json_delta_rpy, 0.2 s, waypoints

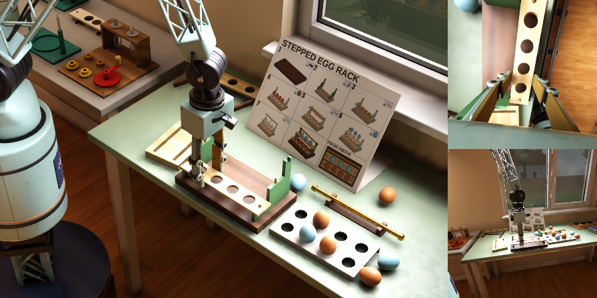R 553 -248 70, 0 0 -100, -79 -61 0, 63. Base. Camera 321 -1685 1390, 14 75 -65, 98 -18 1

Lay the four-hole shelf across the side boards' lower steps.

{"arm": {"position": {"x": -0.1, "y": 0.0, "z": -0.5}, "grip": 0.37}}
